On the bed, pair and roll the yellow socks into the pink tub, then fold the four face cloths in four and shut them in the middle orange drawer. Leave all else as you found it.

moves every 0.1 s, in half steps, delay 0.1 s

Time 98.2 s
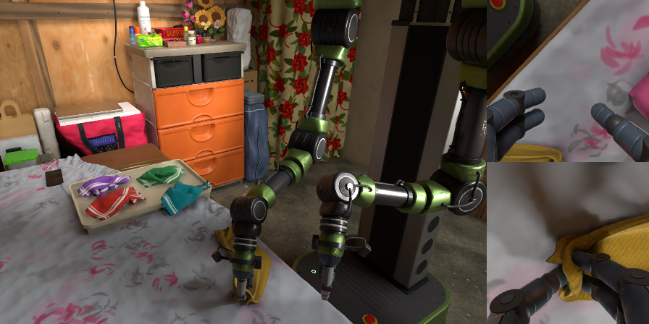C525 R497674419499600497519503598000t500497645i512511646m488511647e551602508 L547650403500600500473500404045t500532646i512470646m488470647e634607441

R501480510465500507500
R503482511465500507500
R502484513467500508500
R503486514468500506500
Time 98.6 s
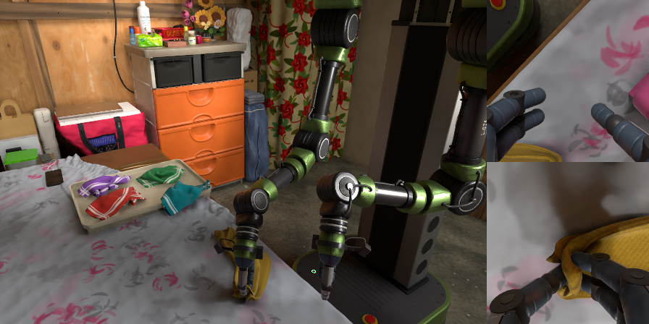C525 R497670420496598478518522596000t500497645i512511646m488511647e556605517 L547650403500600500473500404045t500532646i512470646m488470647e634607441

R503490511474500505500
R502492508479500504500
hold
R502498504493500500500
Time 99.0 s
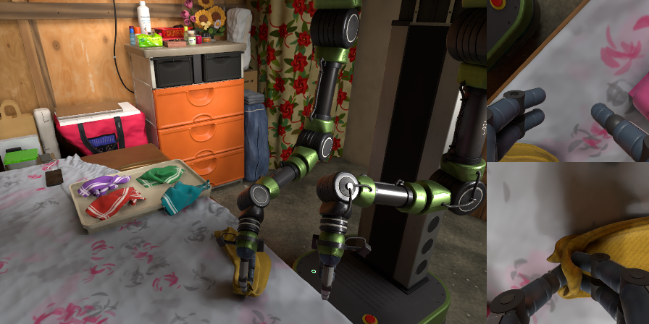C525 R498669421493593465517536592000t500497645i512511646m488511647e559606522 L547650403500600500473500404045t500532646i512470646m488470647e634607441

hold
hold
hold
hold
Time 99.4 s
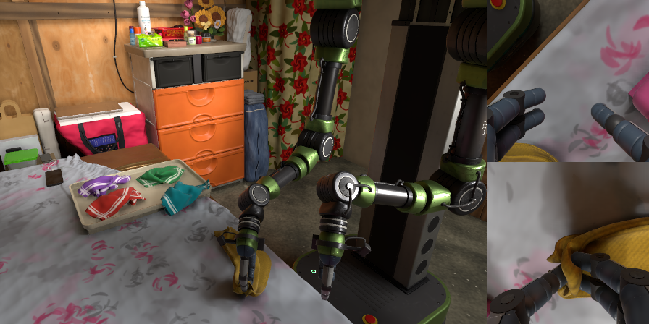C525 R498669421494593463517538591000t500497645i512511646m488511647e560606522 L547650403500600500473500404045t500532646i512470646m488470647e634607441

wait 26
R501494503495500501500
R501492505489500503500
R503488511482502506500
R505488515475500506500
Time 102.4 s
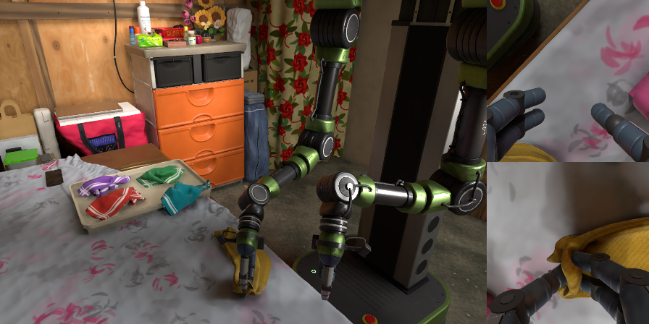C525 R498668422492591459516542589000t500497645i512511646m488511647e561606524 L547650403500600500473500404045t500532646i512470646m488470647e634607441

R506488520473500507500
R505488522468500506500
R506490525467502508500
R506494525465502507500
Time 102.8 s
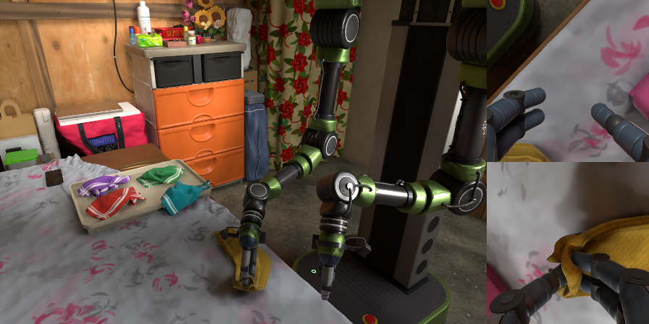C525 R499666425490583445515556581000t500497645i512511646m488510647e566607529 L547650403500600500473500404045t500532646i512470646m488470647e634607441

R506498529465500507500
R506500532465500507500i500481491
R505502534465500507500
R509504536465500507500
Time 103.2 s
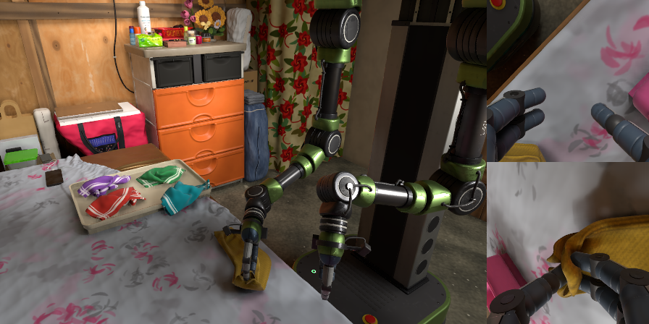C525 R499666429487570430513571569000t500497645i512510646m488510647e569607533 L547650403500600500473500404045t500532646i512470646m488470647e634607441

R507506535465500507500
R507508535467502508500
R506512532470502507500
R506514529475502506500
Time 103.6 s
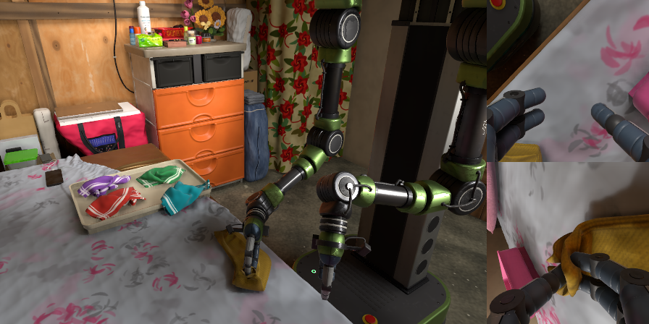C525 R500667434485556418510583555000t500497645i512510645m488510646e571607534 L547650403500600500473500404045t500532646i512470646m488470647e634607441

R504514524481500505500
R503512518485500502500
R503508511
R501504505495500501500
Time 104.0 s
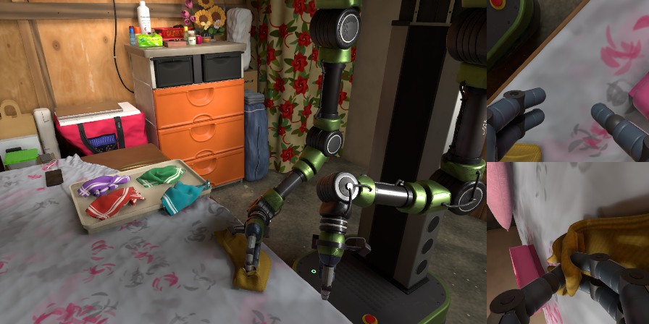C525 R501669438483547413509588546000t500497645i512510645m488510646e569607533 L547650403500600500473500404045t500532646i512470646m488470647e634607441

hold
hold
hold
R502498501
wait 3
R503502507
R504504512
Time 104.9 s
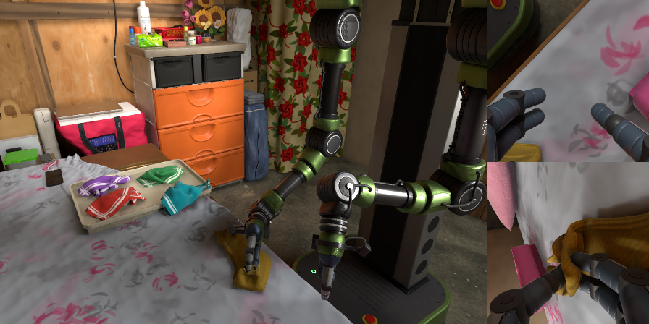C525 R501669438483547413508588546000t500497645i512510645m488510646e569607533 L547650403500600500473500404045t500532646i512470646m488470647e634607441

R506508518
R505506519501500498500
R503504514
hold
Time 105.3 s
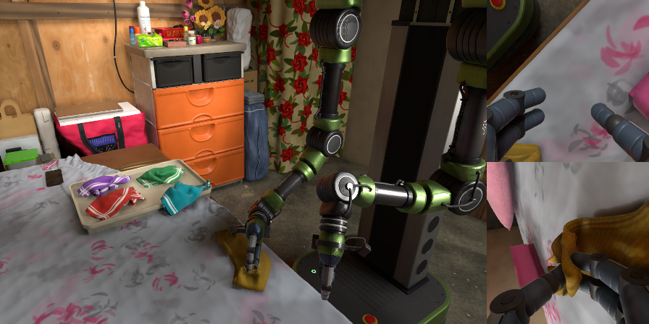C525 R502670441483547413509588546000t500497645i512510645m488510646e570607533 L547650404500600500473500404045t500532646i512470646m488470647e634607441

R501500503
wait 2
Rt500523485i500484492m500480490
R501498503t500507494i500494497m500492496
Rt500488499i500506500m500506499
